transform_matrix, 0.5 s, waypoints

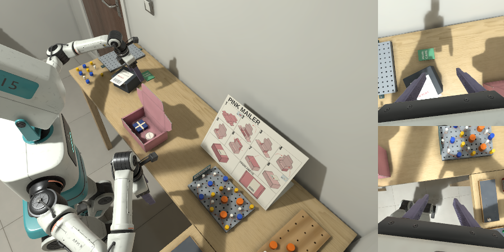R 362 -244 131, 17 0 -98, 0 -100 0, 80. L 509 447 116, 27 7 -96, 26 -96 1, 99. Base. Camera 334 -725 1125, 24 57 -79, 92 -38 0
right matrix: 0.985 0.003 0.173 0.362 0.003 -1.000 0.002 -0.244 0.173 -0.001 -0.985 0.131; gripper: 0.080
left matrix: 0.927 0.264 0.265 0.509 0.255 -0.965 0.067 0.447 0.274 0.006 -0.962 0.116; gripper: 0.099
base: 0.000 0.000 0.000

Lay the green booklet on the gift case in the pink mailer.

right matrix: 0.985 0.003 0.172 0.362 0.003 -1.000 0.002 -0.244 0.172 -0.001 -0.985 0.131
left matrix: 0.918 0.261 0.298 0.577 0.250 -0.965 0.078 0.526 0.308 0.003 -0.951 0.105; gripper: 0.103
